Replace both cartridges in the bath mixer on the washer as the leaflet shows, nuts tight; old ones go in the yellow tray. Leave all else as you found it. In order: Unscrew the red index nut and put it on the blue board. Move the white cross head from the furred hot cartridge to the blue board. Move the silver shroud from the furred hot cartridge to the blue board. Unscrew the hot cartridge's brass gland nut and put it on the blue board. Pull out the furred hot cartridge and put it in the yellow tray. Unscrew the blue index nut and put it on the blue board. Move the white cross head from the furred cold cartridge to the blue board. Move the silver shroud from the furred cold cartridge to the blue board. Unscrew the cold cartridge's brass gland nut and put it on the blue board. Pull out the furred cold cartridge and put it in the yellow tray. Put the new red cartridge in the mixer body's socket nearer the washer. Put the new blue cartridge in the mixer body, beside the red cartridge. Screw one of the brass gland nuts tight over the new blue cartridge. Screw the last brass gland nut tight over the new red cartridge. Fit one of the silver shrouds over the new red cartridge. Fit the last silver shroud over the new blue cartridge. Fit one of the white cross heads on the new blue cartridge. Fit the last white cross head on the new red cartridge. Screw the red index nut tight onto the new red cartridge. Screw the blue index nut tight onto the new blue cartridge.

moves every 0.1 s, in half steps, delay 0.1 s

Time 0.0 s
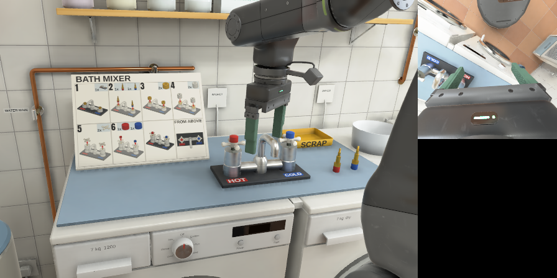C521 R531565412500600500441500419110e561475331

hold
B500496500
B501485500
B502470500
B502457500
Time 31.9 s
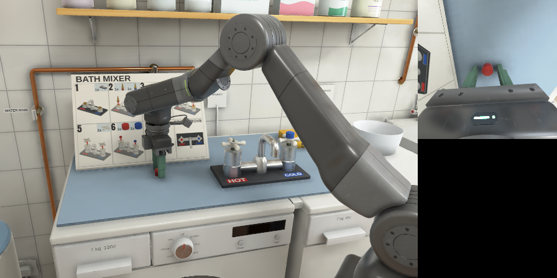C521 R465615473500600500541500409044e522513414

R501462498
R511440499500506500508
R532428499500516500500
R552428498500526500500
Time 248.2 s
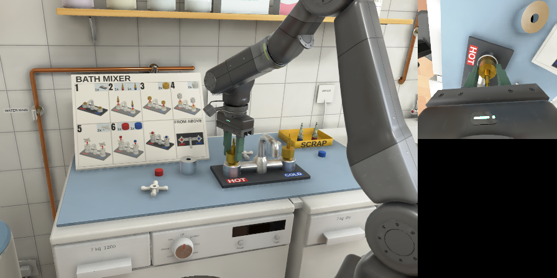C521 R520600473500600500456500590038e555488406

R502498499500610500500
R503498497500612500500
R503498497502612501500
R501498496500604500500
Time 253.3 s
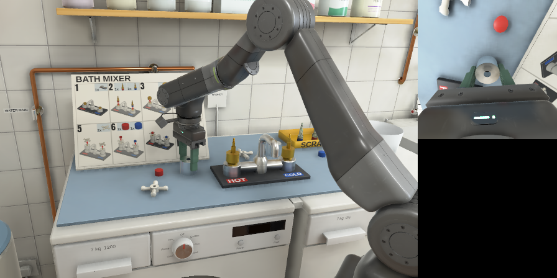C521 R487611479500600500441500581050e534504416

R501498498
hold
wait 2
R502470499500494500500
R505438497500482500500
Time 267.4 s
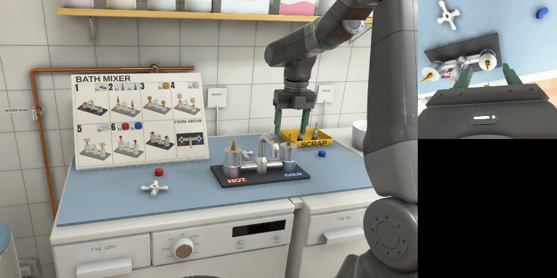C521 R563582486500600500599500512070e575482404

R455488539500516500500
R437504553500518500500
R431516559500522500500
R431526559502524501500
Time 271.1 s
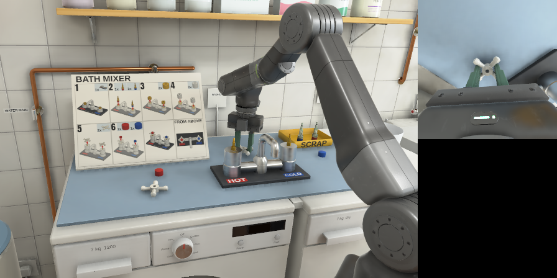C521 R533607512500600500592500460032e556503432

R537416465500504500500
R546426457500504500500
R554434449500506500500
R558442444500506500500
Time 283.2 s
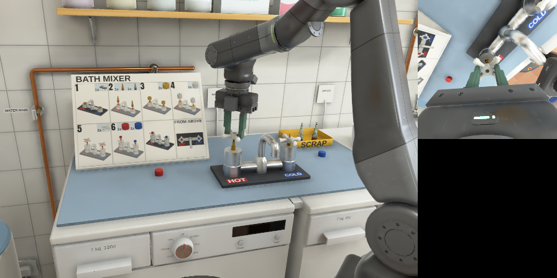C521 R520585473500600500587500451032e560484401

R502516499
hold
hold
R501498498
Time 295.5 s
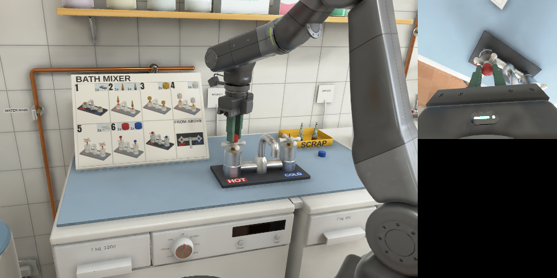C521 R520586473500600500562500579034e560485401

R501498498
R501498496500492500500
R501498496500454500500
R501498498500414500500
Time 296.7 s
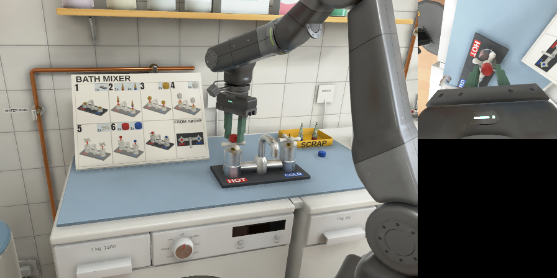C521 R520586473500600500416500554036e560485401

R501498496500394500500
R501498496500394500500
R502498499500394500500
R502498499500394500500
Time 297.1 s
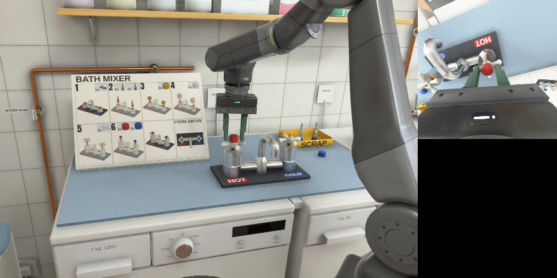C521 R520586473500600500403500475036e560485401

R501500498500394500500
R501500498500394500500
R501498498502396501500
R501498498502396501500
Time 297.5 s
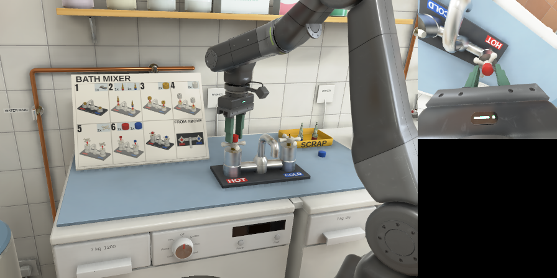C521 R520586473500600500451500413036e560485401

R501498498500394500500
R502498499500394500500
R502498499500394500500
R501498498502394501500
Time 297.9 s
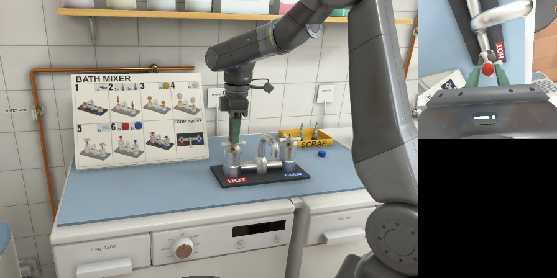C521 R520586473500600500530500405036e560485401

R501500498502394501500
R501498498500402500500
R501498498500440500500
hold
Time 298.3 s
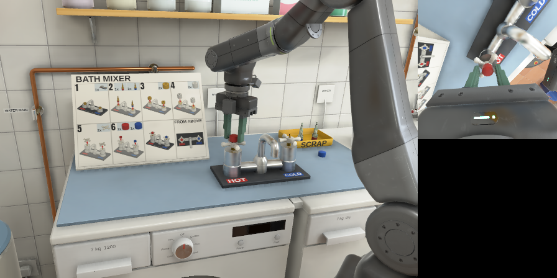C521 R520586473500600500587500450036e560485401

hold
R502498499500500500464
hold
hold
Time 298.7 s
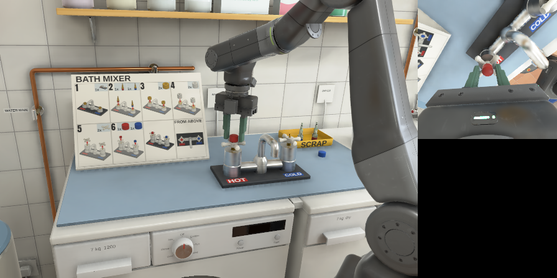C521 R520586474500600500589500453034e560485401

hold
hold
hold
R501500498502508501500
R501500498502546501500
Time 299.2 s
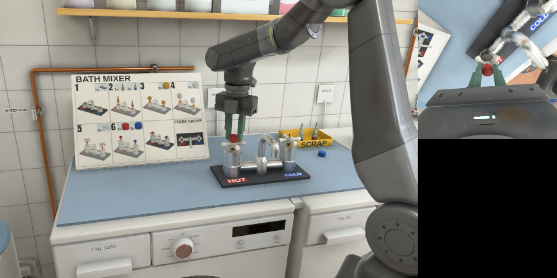C521 R520586473500600500587500451025e560485401

R501500498500584500500
R499500498500602500500
R499500498500606500500
R499498498500606500500
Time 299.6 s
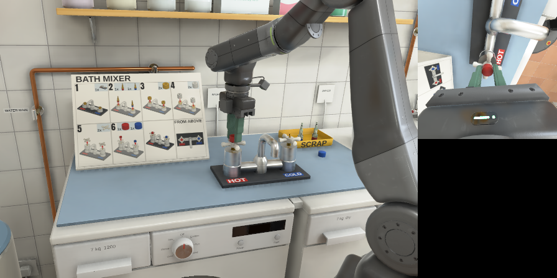C521 R520586473500600500533500406025e560485401

R498498499500606500500
R498498499500606500500
R498498499500606500500
R498498499500606500500
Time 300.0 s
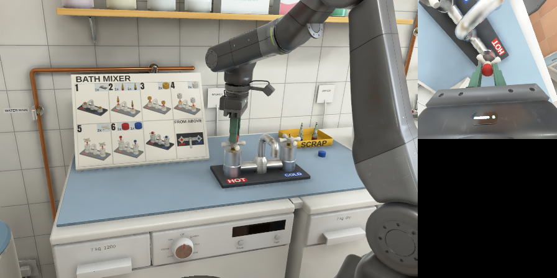C521 R520586473500600500454500411025e560485401

R498498501500604500500
R499498502500604500500
R499498502502606501500
R499498502502606501500
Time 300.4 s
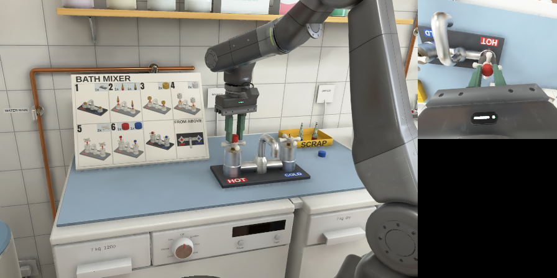C521 R520586473500600500404500472025e560485401

R499498502502606501500
R501498502502606501500
R501498502502606501500
R501498502500606500500
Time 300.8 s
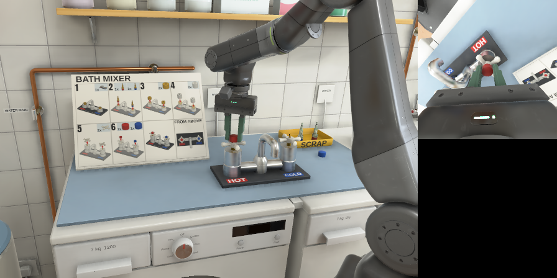C521 R520586473500600500414500551025e560485401

R501498502500606500500
R504498501500606500500
R504498501500606500500
R504498501501606498500
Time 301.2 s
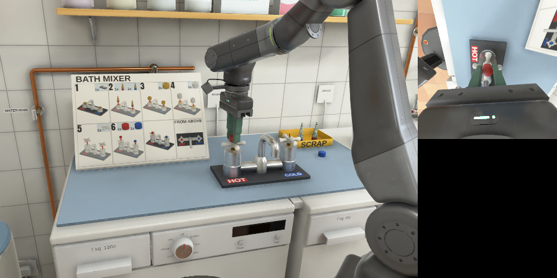C521 R520586473499600500478500598025e560485401

R504498501501606498500
R504498499500606500500
R504498499500598500511
R504498499500560500500
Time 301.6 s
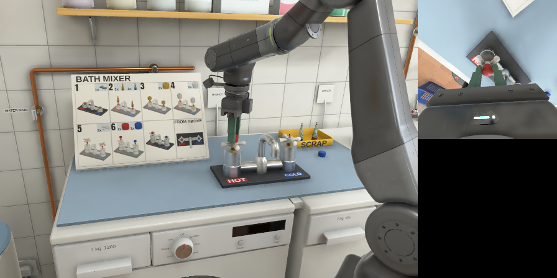C521 R520586473500600500554500584025e560485401

R502498499500520500500
hold
R502498499
hold
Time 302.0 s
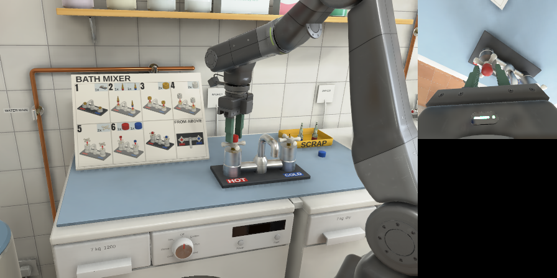C521 R520586473500600500561500579036e560485401

R501498498500492500500
R501498498500456500500
R501498496500416500500
R503498497500398500500
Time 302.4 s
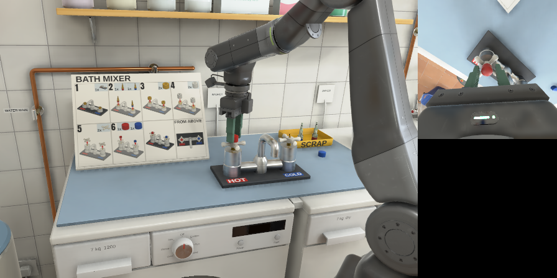C521 R520586473500600500532500595036e560485401

R502498499500394500500
R501500498500394500500
R501500498500394500500
R501498498500394500500
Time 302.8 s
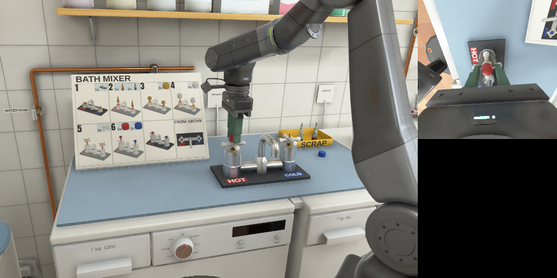C521 R520586473500600500453500588036e560485401

R501498498500394500500
R501498498500394500500
R502498499500394500500
R502498499500394500500
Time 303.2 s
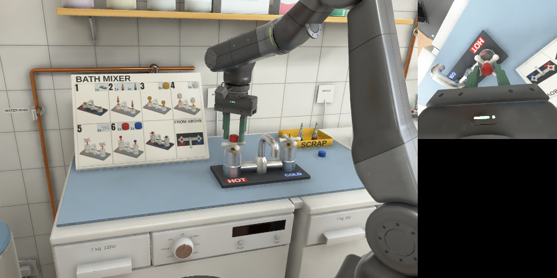C521 R520586473500600500403500526036e560485401

R501498498500394500500
R501498498500396500500
R501500498500396500500
R501500498500394500500
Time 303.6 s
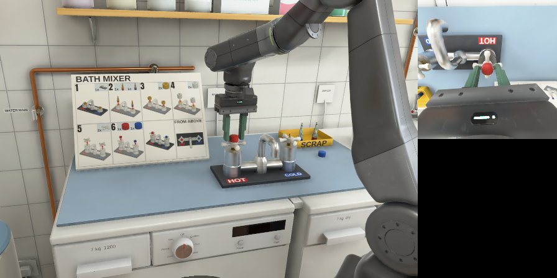C521 R520586473500600500415500448036e560485401

R501498498500394500500
R502498499500394500500
R503498497502394501500
R501498496502394501500
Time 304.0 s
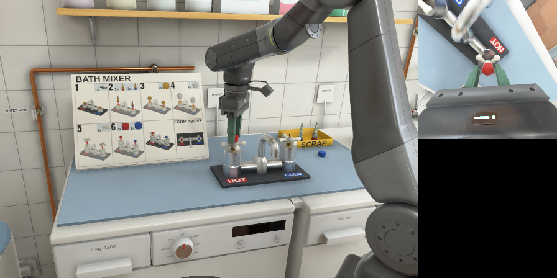C521 R520586473500600500480500402036e560485401

R501498498500394500500
R501500498500394500500
R501500498500396500500
R501498498500396500500
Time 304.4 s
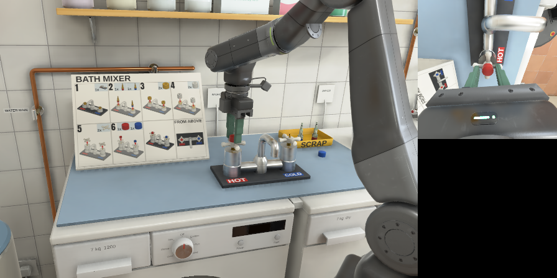C521 R520586473500600500557500418036e560485401

R502498499500402500500
R502498499500438500500
hold
hold
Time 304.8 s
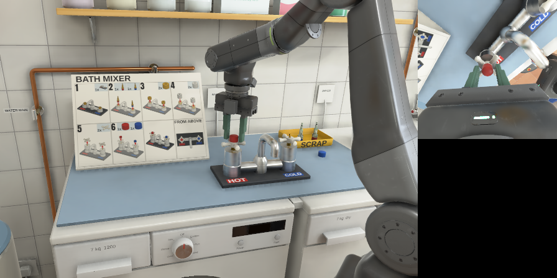C521 R520586473500600500589500454036e560485401

R501498498502500501464
hold
hold
hold
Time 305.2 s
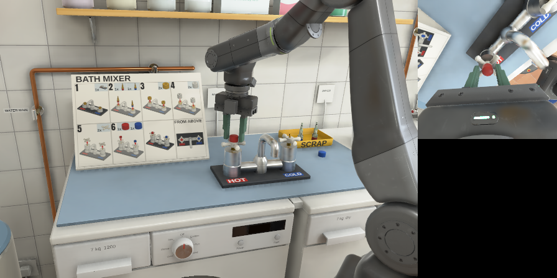C521 R520586473500600500589500454026e560485401

hold
hold
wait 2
R501498498500546500500
R501498498500592500500
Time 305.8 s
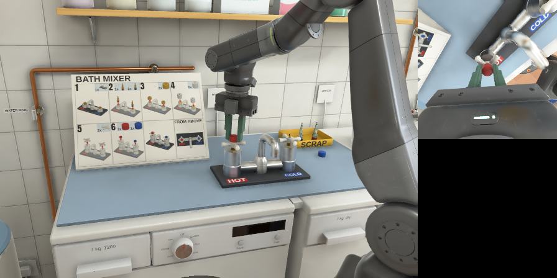C521 R520586473500600500581500441025e560485401

R501498498500604500500
R501498498500604500500
R501498498500606500500
R500498500500606500500
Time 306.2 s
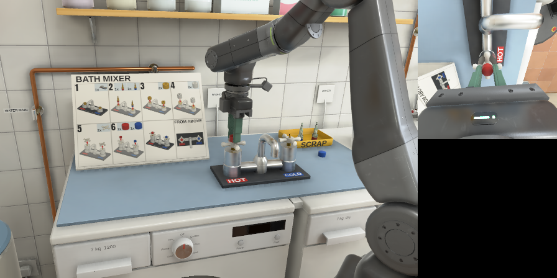C521 R520586473500600500514500401025e560485401

R500498500500606500500
R500498500499606502500
R500498500500606500500
R500498500500606500500
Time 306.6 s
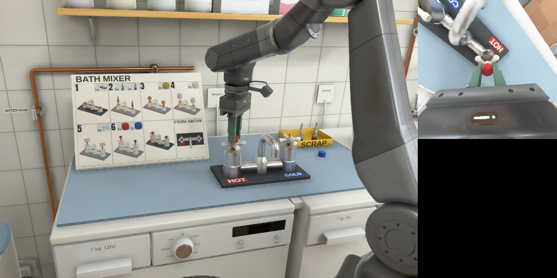C521 R520586473500600500437500422025e560485401

R500498500502606501500
R499498502502606501500
R499498502502606501500
R499498502502606501500
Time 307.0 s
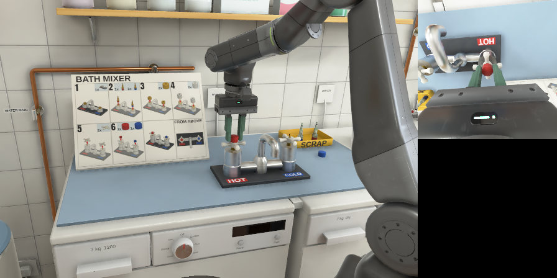C521 R520586473500600500400500492025e560485401

R501498502502606501500
R501498502500606500500
R502498501500606500500
R502498501502606501500
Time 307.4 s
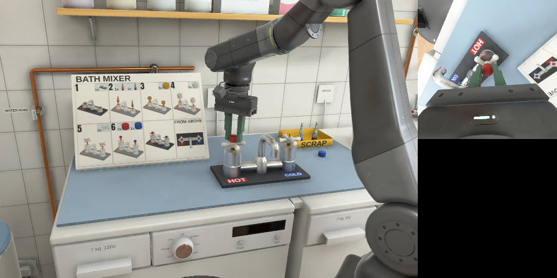C521 R520586473500600500426500567025e560485401

R502498501500606500500
R502498501500606500500
R502498501500604500500
R502498501500604500500
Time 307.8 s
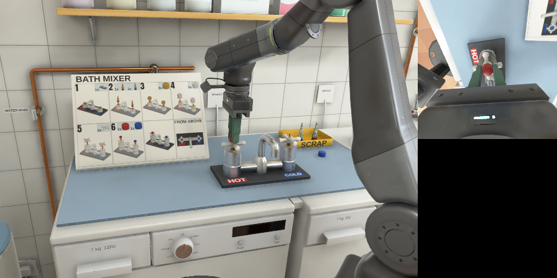C521 R520586473500600500498500600025e560485401

R502498501500606500500
R502498499500600500511
R502498499500560500500
R502498499500520500500
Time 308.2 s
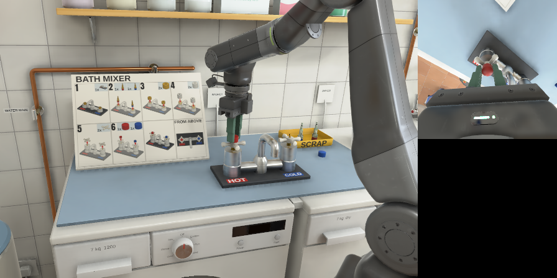C521 R520586473500600500560500580025e560485401

hold
R502498499500492500500
R501498498500454500500
R501498498500414500500
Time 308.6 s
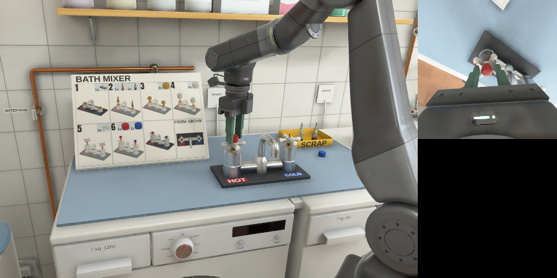C521 R520586473500600500549500587036e560485401

R501498498500398500500
R501498498500396500500
R501500496500394500500
R503500497500394500500
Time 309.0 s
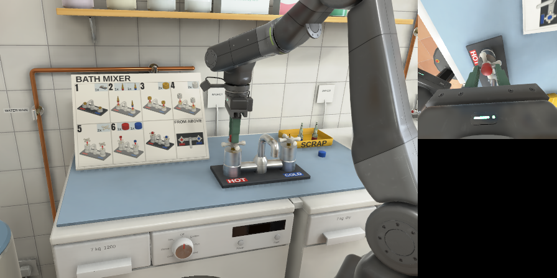C521 R520586473500600500471500596036e560485401

R502498499500394500500
R501498498500394500500
R501498498500394500500
R501498498500394500500
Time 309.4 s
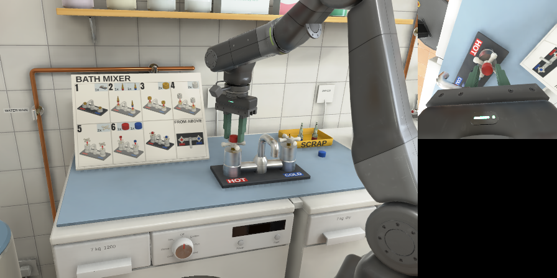C521 R520586473500600500411500545036e560485401

R501498498500394500500
R501498498500394500500
R502498499500396500500
R502498499500396500500
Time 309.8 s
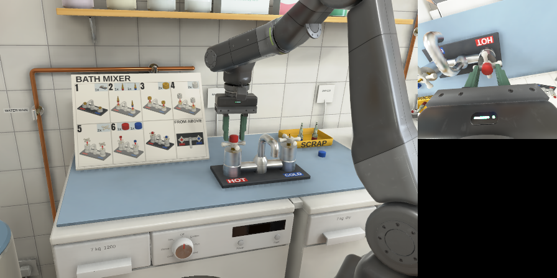C521 R520586473500600500406500466036e560485401

R501500498500394500500
R501500498500394500500
R501498498500394500500
R501498498500394500500
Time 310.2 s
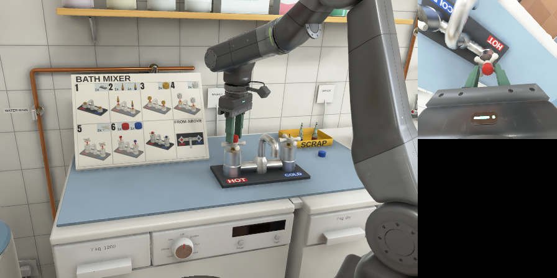C521 R520586473500600500461500408036e560485401

R501498498500394500500
R501498498500394500500
R502498499502394501500
R503498497502396501500
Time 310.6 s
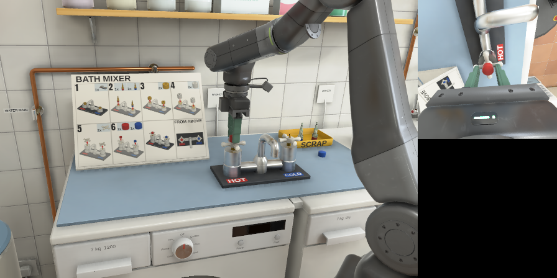C521 R520586474500600500540500408036e560485401

R501498496500396500500
R501500498500402500500
R501500498500438500500
hold
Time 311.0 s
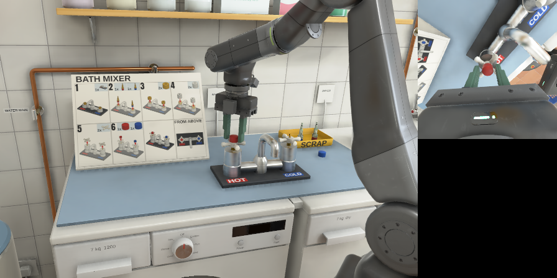C521 R520586473500600500588500452036e560485401

hold
R502498499500500500464
hold
R501498498
hold
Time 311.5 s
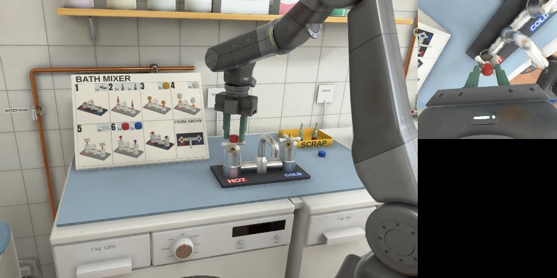C521 R520586473500600500589500454036e560485401

hold
hold
R501498498500508500500
R501498498500546500500
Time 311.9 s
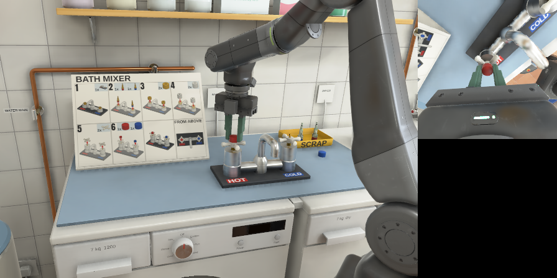C521 R520586473500600500588500453025e560485401

R501498498500586500500
R501498498500602500500
R501498498500604500500
R500498500500606500500
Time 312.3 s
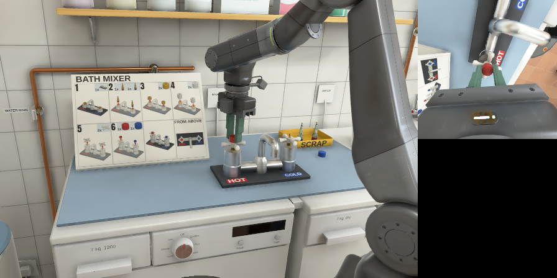C521 R520586473500600500543500410025e560485401

R500498500500606500500
R500498500500606500500
R500498500500606500500
R500498500500606500500
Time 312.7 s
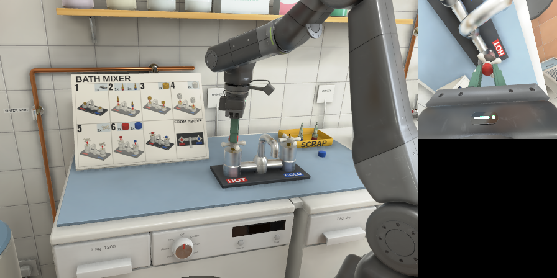C521 R520586473500600500463500407025e560485401

R500498500500606500500
R500498500500606500500
R500498500500606500500
R500498500500606500500
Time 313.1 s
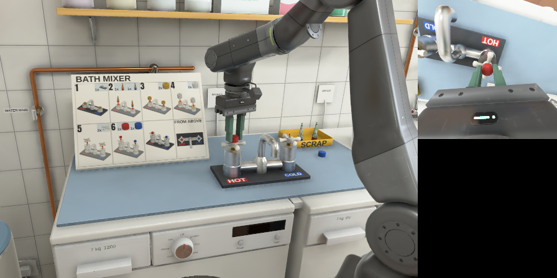C521 R520586473500600500407500463025e560485401

R500498500502606501500
R502498501502606501500
R502498501500606500500
R502498501500606500500
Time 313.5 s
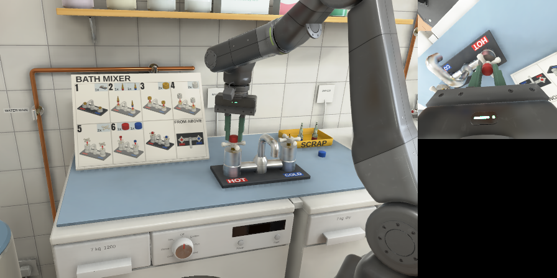C521 R520586473500600500409500542025e560485401

R502498501502606501500
R502498501502606501500
R502498501500608500500
R500498500500608500500
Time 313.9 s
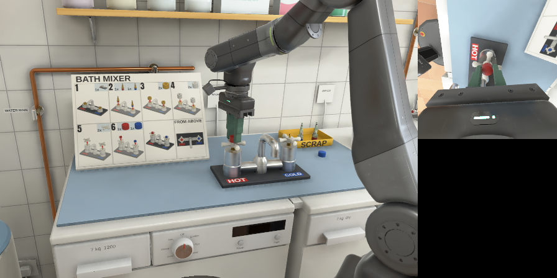C521 R520586473500600500467500594026e560485401

R500498500500608500500
R500498500500610500500
R500498500502602501500
R498498501502564501500
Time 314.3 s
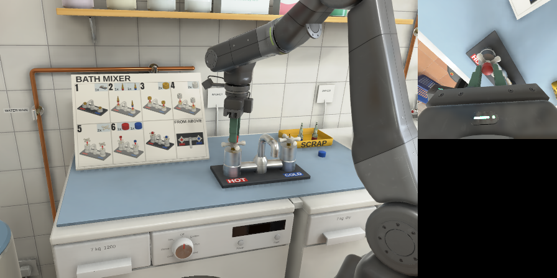C521 R520586473500600499545500589026e560485401

R500498500500524500500
hold
hold
R502498501502502501519
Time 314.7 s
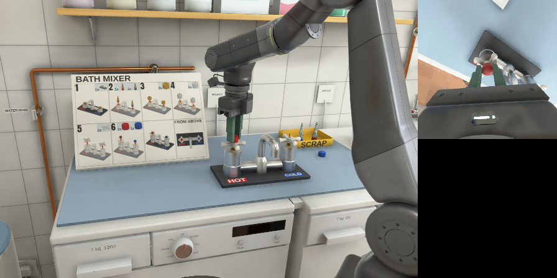C521 R520586473500600500561500580025e560485401

hold
hold
hold
hold
